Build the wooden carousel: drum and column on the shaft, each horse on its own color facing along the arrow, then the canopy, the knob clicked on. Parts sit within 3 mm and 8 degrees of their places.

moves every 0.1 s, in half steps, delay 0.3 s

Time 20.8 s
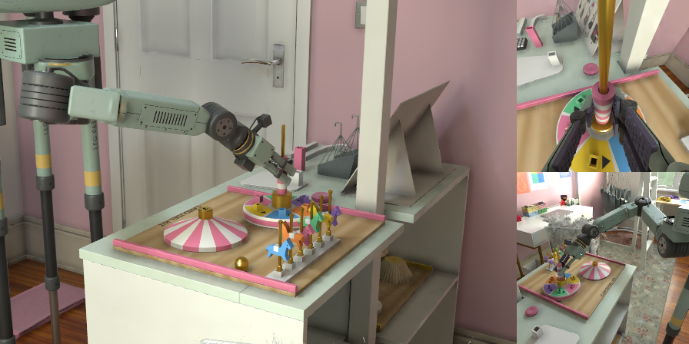C517 R521627659560561552566499425022e408569583

hold
R498496498
R491490493
R482482484
R471470473
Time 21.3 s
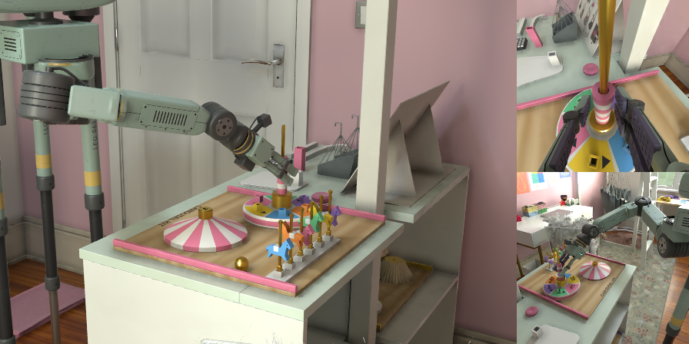C517 R520627659560561552566499425039e407569583

R464462468500500500486
R468468466498504502500
R477480464497508504500
R483482444491518511500
R484478419488530518500
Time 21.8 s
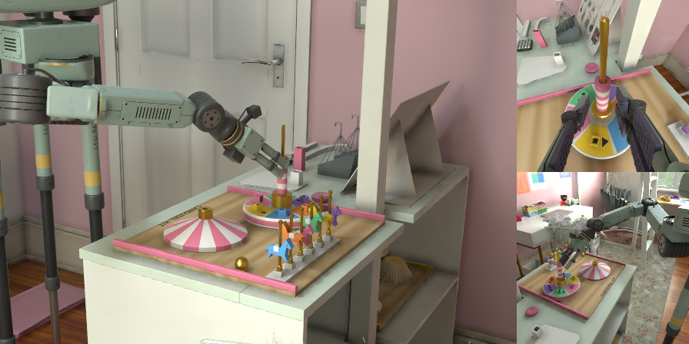C517 R514620653560561552566499425037e398570582

R488472401485540524500e473430524
R495470396486544530500e494460515
R502470389486548534500e515478508
R509472390488550536500e536490502
R513476390493554537500e556504497
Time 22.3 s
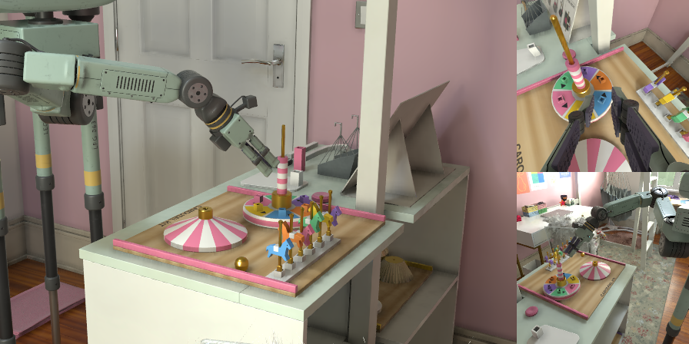C517 R510614634560574530546499411025e388557586

R517484389495554539500e572514495
R519494391499554540500e584526496
R519502391501554540500e589514505
R517516393505550538500e587500516
R517524395508548533500
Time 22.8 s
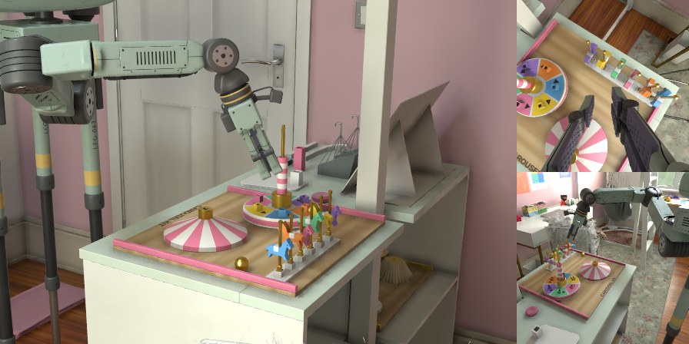C517 R512607605538592500501500400025e398555586

R514534404510542529500
R512542414509536525500
R508540437506526517500
R504530465503516510500
R500516484
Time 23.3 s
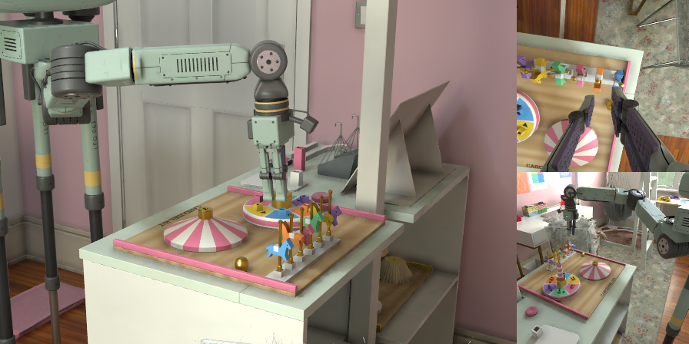C517 R516613577507600498458501409025e421559589

R501506496498502502500
hold
hold
R500516500
R500532500
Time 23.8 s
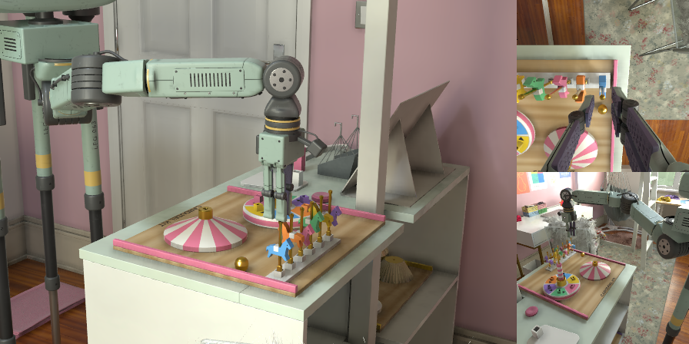C517 R517617570500600500449500414025e429563591

R500554498
R500568498
R500568500
R500558502
R500542500
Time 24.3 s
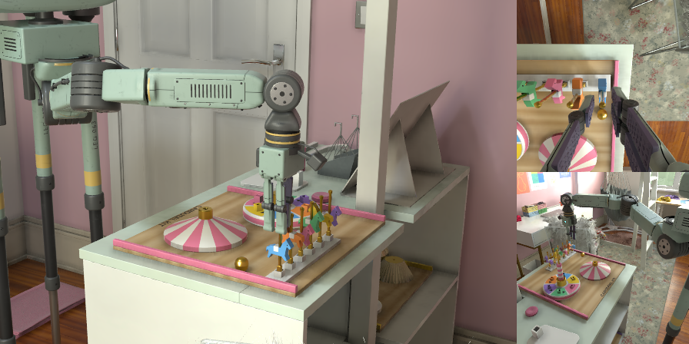C517 R517626570499600500449500414025e429566591

R500528500500500498475
R500514500
hold
R500502500
hold
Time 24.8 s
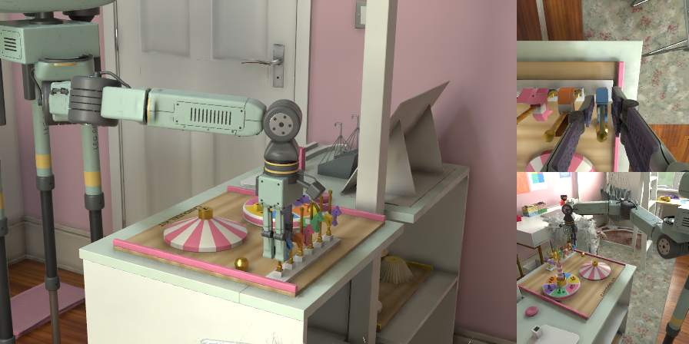C517 R517638570500600500449500414024e429572589

hold
hold
hold
R500488500
R500472500
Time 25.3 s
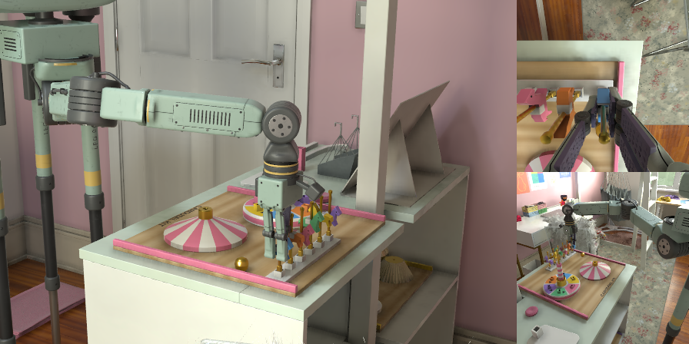C517 R517638570500600500449500414013e428572589

R500456500
R496448500
R485444508500496502500
R472448518500492502500
R466450538500490500500
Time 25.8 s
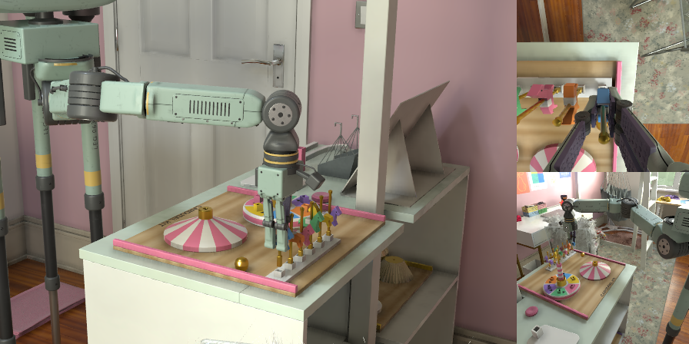C517 R517631570500600500449500414013e428570589

R467454560500486500500
R478462581500484502500
R492470596500482502500
R505480602500480500500
R511488605500478500500
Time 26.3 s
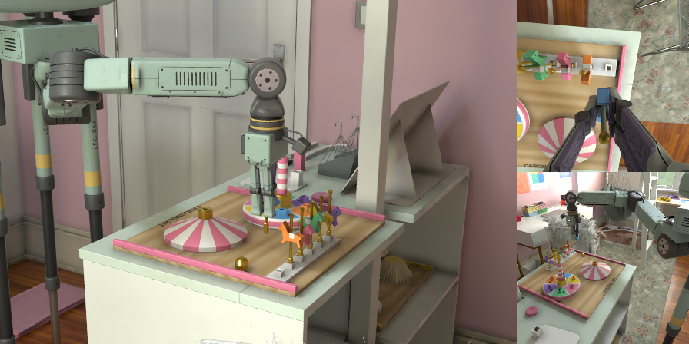C517 R510618580500600499457499410013e420561588

R517496603500478502500
R521504602502478502500
R525510602502478500500
R527514601500478500500
R528520599500480500500
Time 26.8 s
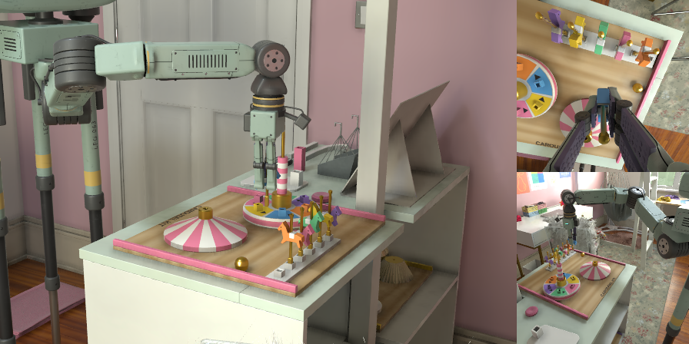C517 R512614607500600498475498403013e422556591

R528528595500482498500
R523536588500484498500
R519540576500486500500
R513534553
R506526532
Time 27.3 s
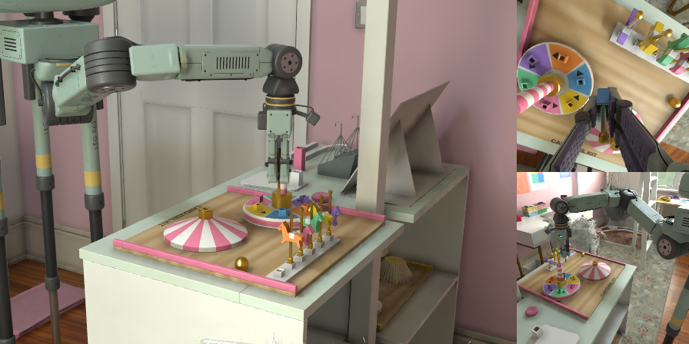C517 R518620634500600498494498400013e435557597

R501512512
hold
hold
hold
R500500500500498500500
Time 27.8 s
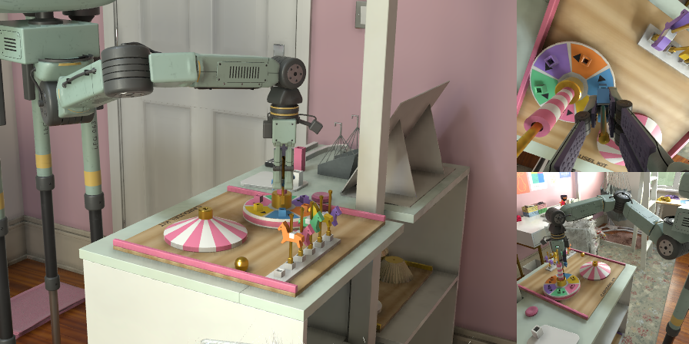C517 R521627644500600498498498400013e443560600

R500504500
R500508498
R500512498
R498514498
R498518498
R500520500
R500520500
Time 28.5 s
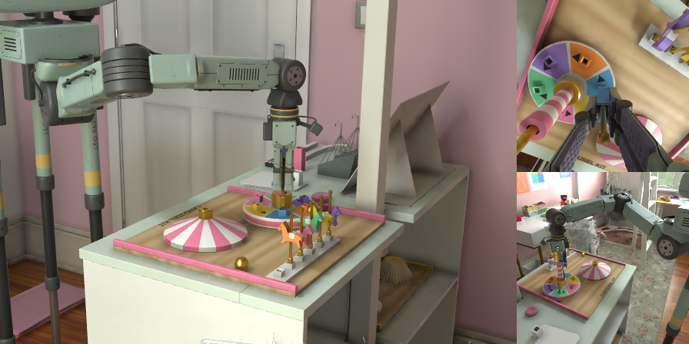C517 R521628644500600498499498400013e443560600

R500520500
R500512500
R500506500
hold
hold
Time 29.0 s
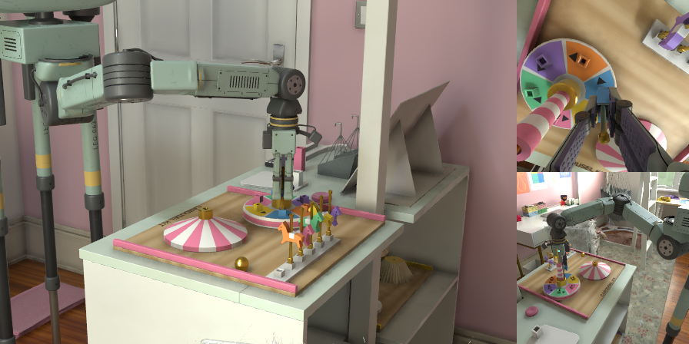C517 R520633644500600498499498400013e443563599

R500502500500500500517
R500500500
hold
R500496500
R500482500
R500464500
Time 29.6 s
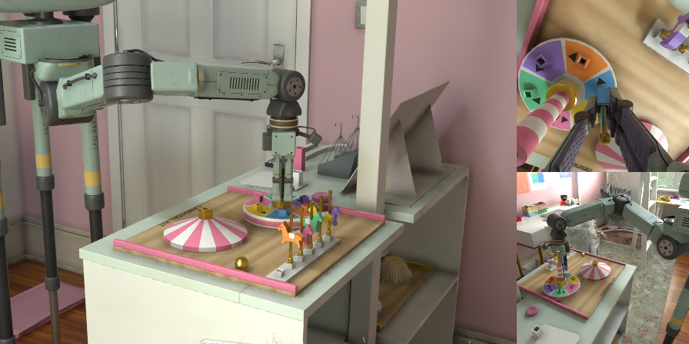C517 R520634644500600498499498400017e443563599

R500436500
R500418500500500500495
R502424500e496486502
R502444498500502500500e502508498
R506458485500508500500e504506500
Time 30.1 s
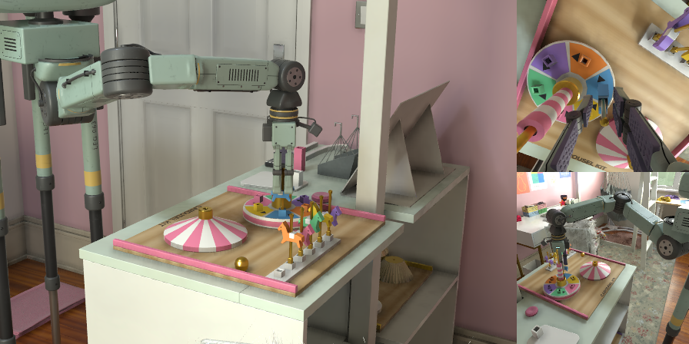C517 R520626644500600498499498400030e442559600

R515466472500514502500
R530472446502524502500
R543484420502534500500
R549502405502542500500
R550518403500544500500
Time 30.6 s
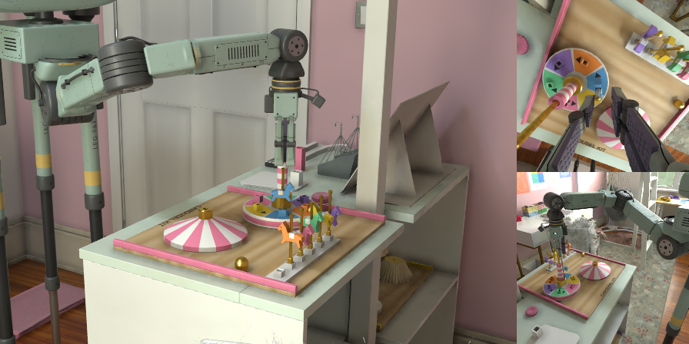C517 R522611641500600498494498400025e442557600

R549532405500540500500
R544538416500534498500
R533534438500524498500
R520524463
R508514483498502498500
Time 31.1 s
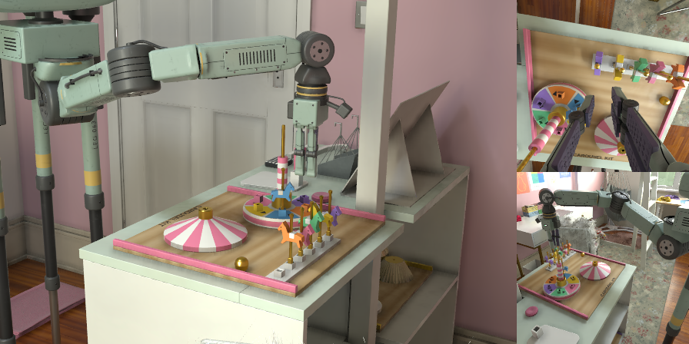C517 R534612618499600500460500408025e446560602

R503506496
hold
hold
R500512500
R500526500
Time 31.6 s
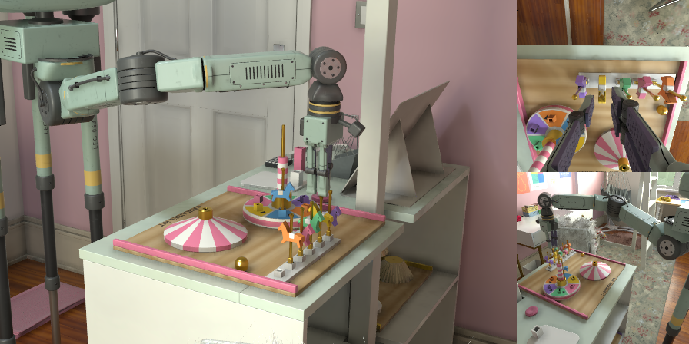C517 R539617608500600500450500413025e449564603

R500546500
R500556500
R500556500
R500546502
R500532500
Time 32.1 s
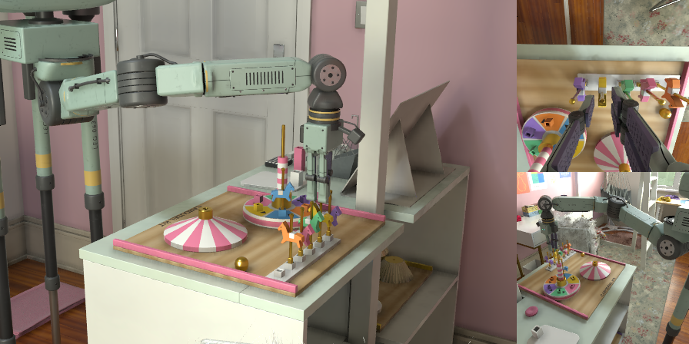C517 R539623608500600500450500413025e449566602

R500522498500500500475
R500512500
hold
hold
hold
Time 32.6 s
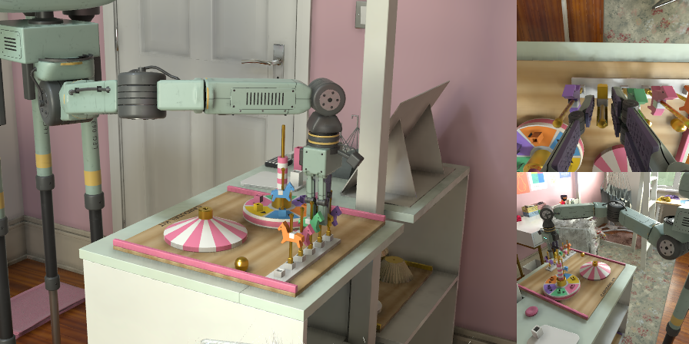C517 R539634608500600500450500413025e449572601

hold
R500500500
hold
hold
hold
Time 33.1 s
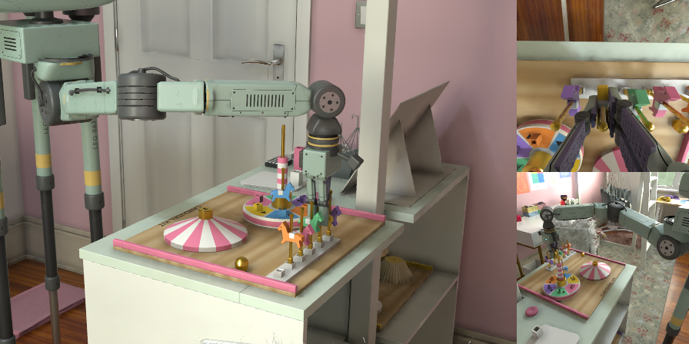C517 R539634608500600500450500413013e449572601

hold
R500486500
R500468500
R498450500500496500500
R494440501500486500500
R483432508500464500500
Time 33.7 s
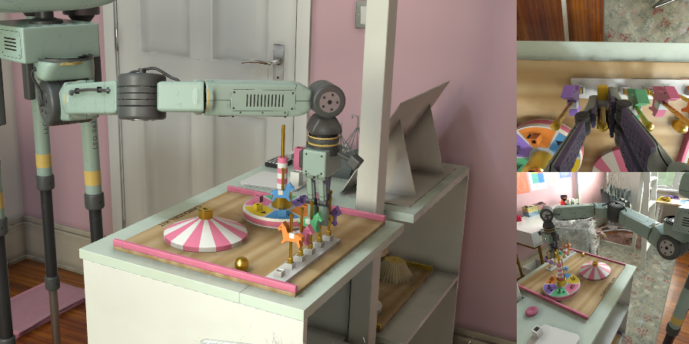C517 R539634608500600500450500413013e449572601

R472432518500442500500
R465436525500430500500
R461442529500426502500
R458452535500426502500
R457458540500424500500
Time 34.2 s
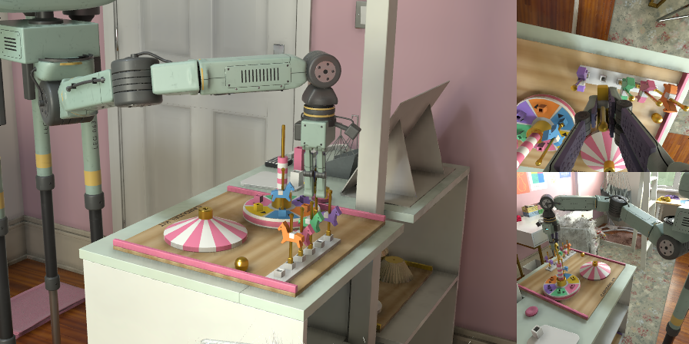C517 R536618610501600500473500404013e446564601

R457468542500424500500
R459478543500424502500
R459486547500424502500
R462494551500426502500
R462504551500426502500
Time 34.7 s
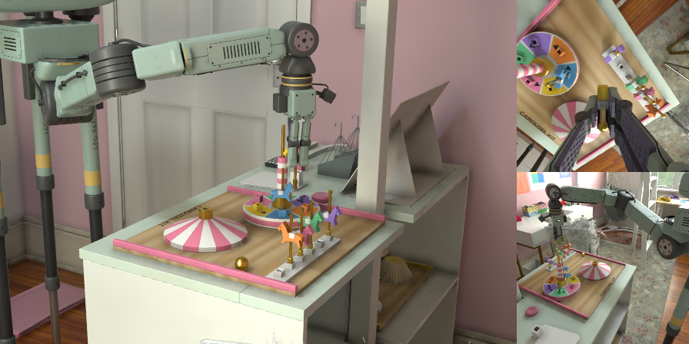C517 R525605620501600499541499409013e438559597

R464514553500424500500
R468522554502424500500
R470530554502424502500
R474540554500426502500
R480546551500426500500
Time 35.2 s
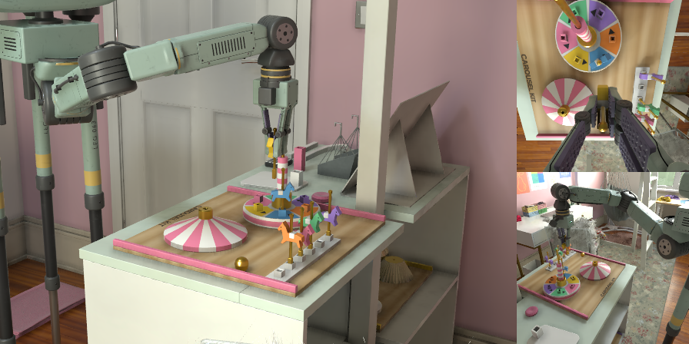C517 R514605633501600499590499456013e434560594

R484554550500428500500
R487556544502436500500
R492548533502450500500
R496534519500468500500
R499518508500484500500
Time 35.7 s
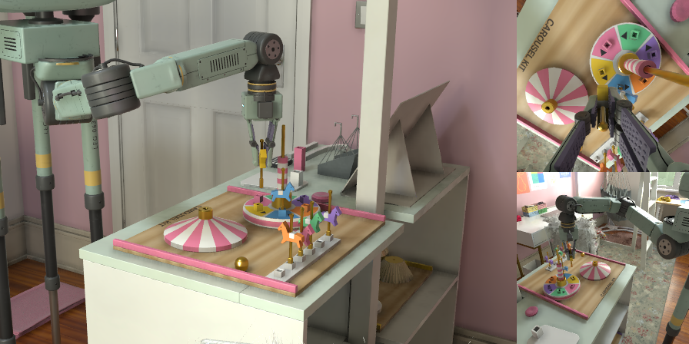C517 R508615647501600500597499524013e436569593

hold
hold
hold
hold
R500506500
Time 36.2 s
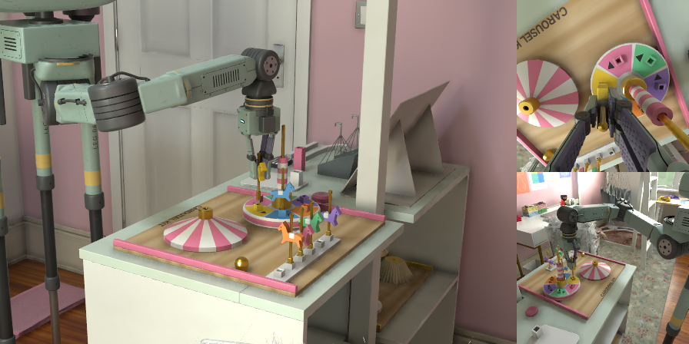C517 R507623652501600501587499549013e438574593

R500510500
R500514502
R500516502
R500518500
R500520498
R500522498
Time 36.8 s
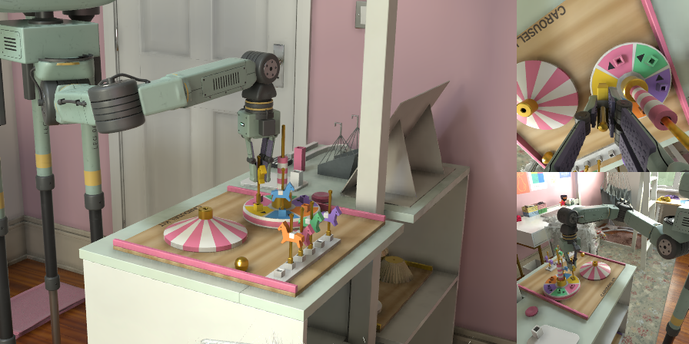C517 R507626652501600501587499549013e438575593

R500520500
R500508500500502500500
hold
hold
R500502500500500500517
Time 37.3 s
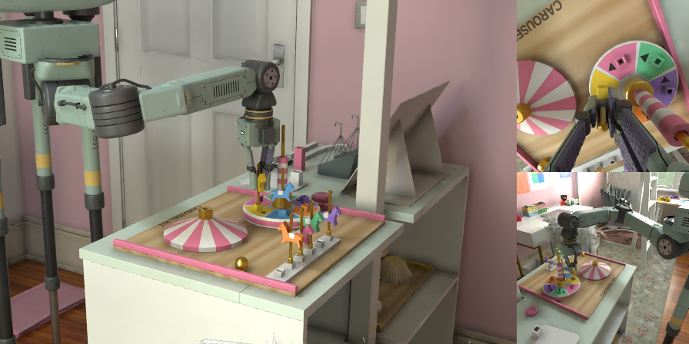C517 R507630652501600501587499549013e438577592

R500500500
hold
R500496500
R500484500
R500468500
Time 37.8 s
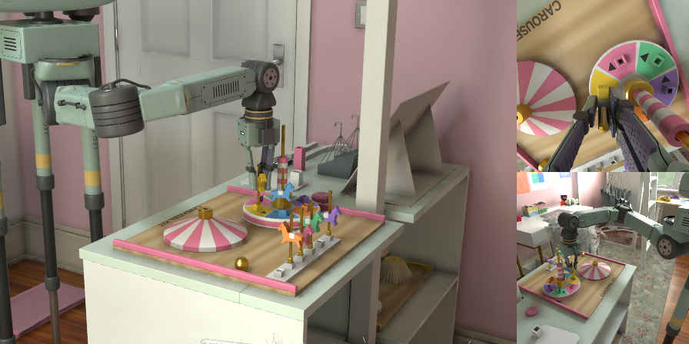C517 R507630652501600501588499548020e438577593

R500446500
R500432500500500502495e505474507
R500440500
R501458494500498500500
R505470473500496500500e482464498
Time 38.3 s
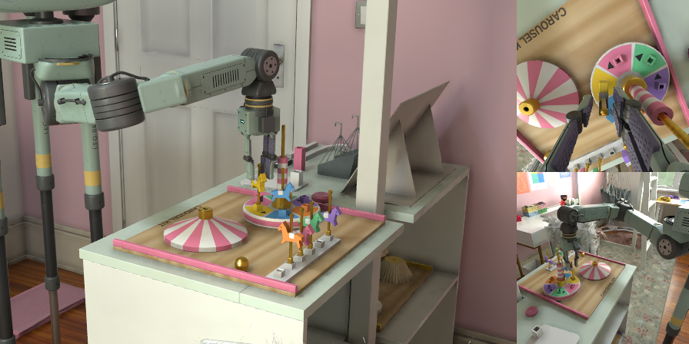C517 R507621652501600501588499548030e438574593

R508474449500492500500e469458494
R509472422500488500500
R511470408500482500500
R512468398500478500500
R512472398498478500500e471474495
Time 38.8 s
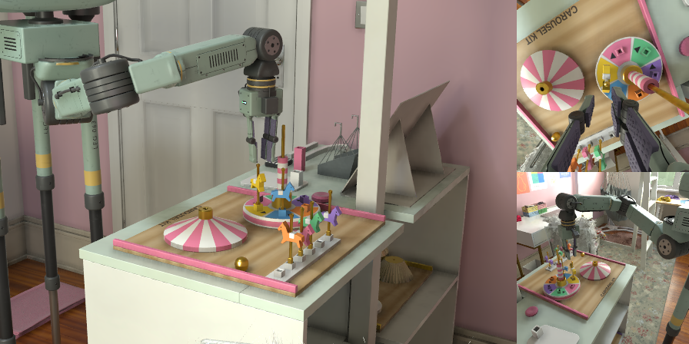C517 R508611644501600501585499552025e435566593

R515478395498478500500e473472497
R517484393498476500500
R519502395498476500500
R523518394498476500500
R528534402498476500500
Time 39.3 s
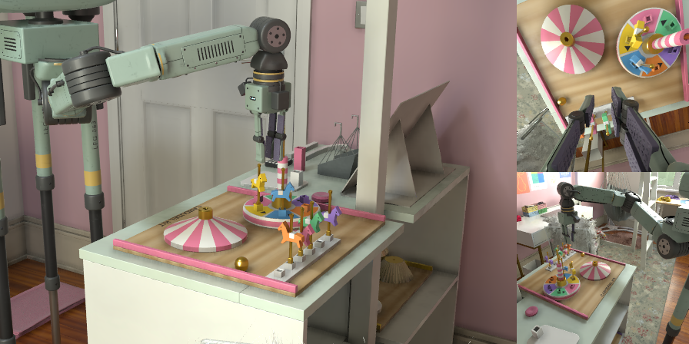C517 R512604617500600501574499567025e427562591

R531544408498476500500
R532550413498480498500
R529546422498482498500
R523536445498488498500
R516526466498492498500
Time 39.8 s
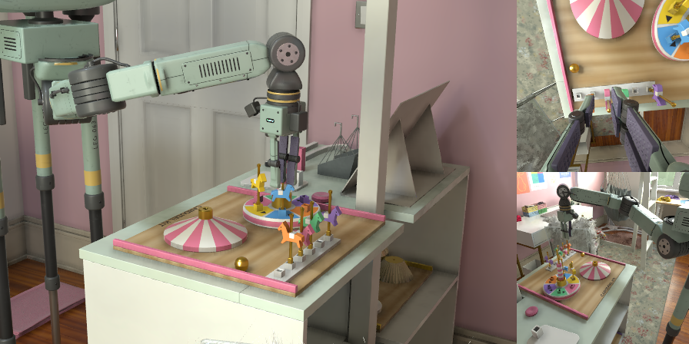C517 R518610591499600501558500582025e430567590

R508514487
hold
hold
R500500500
R500502500
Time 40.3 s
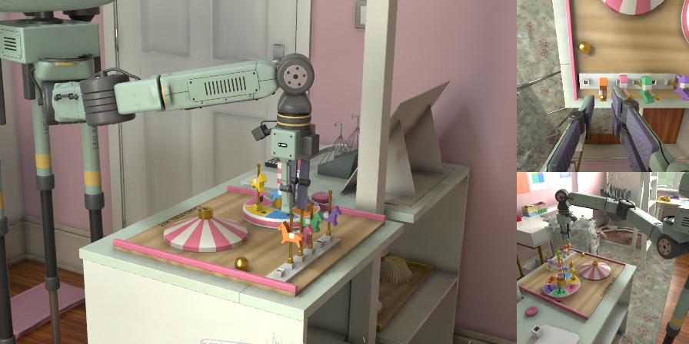C517 R523617580500600500551500586025e434572591

R500512500
R500524500
R500544500
R500558500
R500556502
R500546500
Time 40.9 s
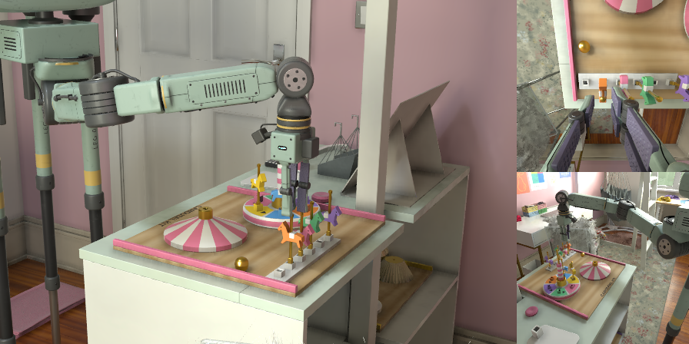C517 R523620580500600500551500586025e434573591

R500532500
R500522500500500500475
R500512500
R500506500
hold
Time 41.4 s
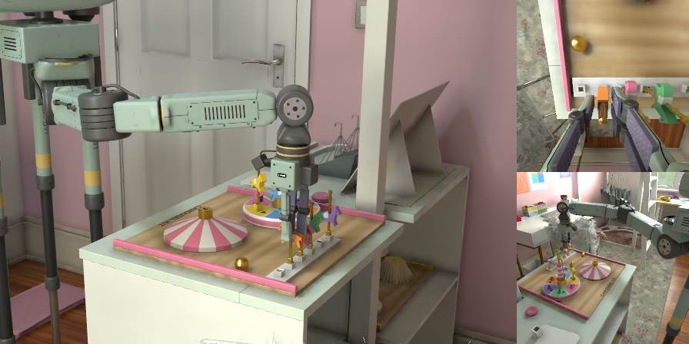C517 R523633580500600500551500586025e433579590

hold
hold
hold
hold
R500484500
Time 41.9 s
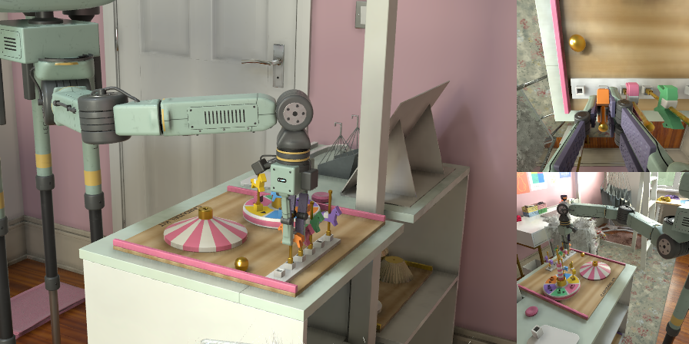C517 R523634580500600500551500586013e433580589

R500468500
R498448500500504500500
R496438502500508502500
R490434513500518502500
R486440530500528500500
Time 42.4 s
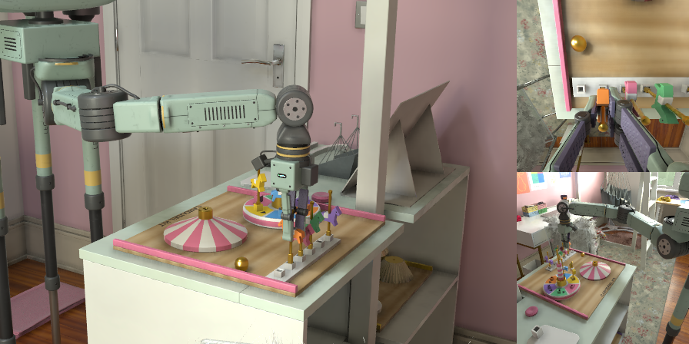C517 R523631580500600500551500586013e433578590

R493444555500542500500
R504454578502550500500
R518468597500556500500
R525478606500564500500
R529490607502568500500
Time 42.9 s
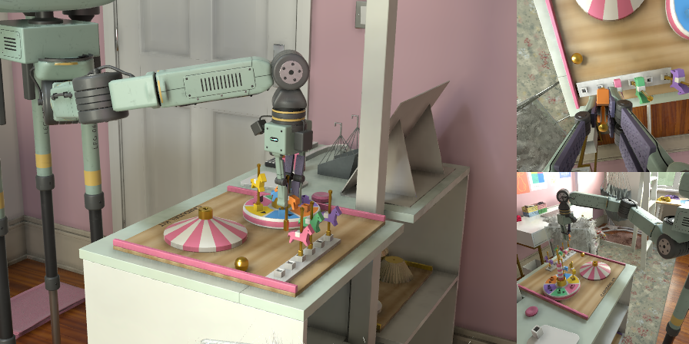C517 R520615586500600500568500573013e431570590

R532500609502570500500
R532510609502570500500
R530516611500570500500
R527524607500568498500
R525530604500564498500
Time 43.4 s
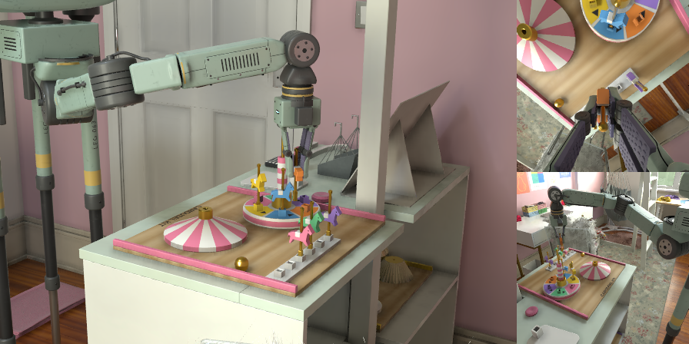C517 R527610614500600500597500524013e439564596

R520538600502558498500
R515542587502548500500
R508538564502536500500
R505528538500522500500
R500512516
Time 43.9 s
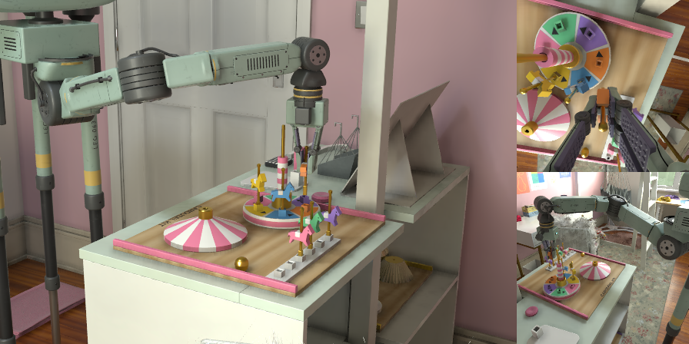C517 R533617642501600499594499466013e451564605

R499504504500502500500
hold
hold
hold
hold
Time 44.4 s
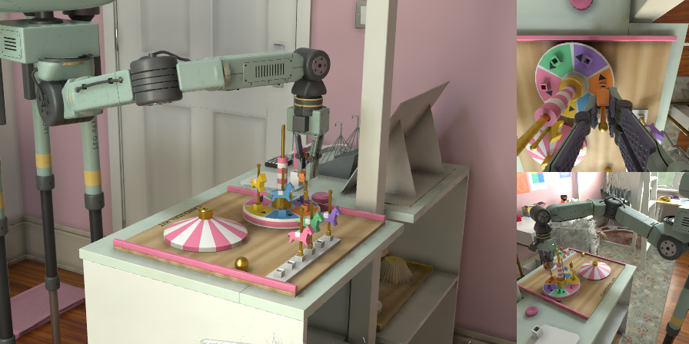C517 R534623652500600499586499449013e455565608

R502504500
R502510500
R500514500502500500500
R500516500
R500518498
R500520500
R500518500
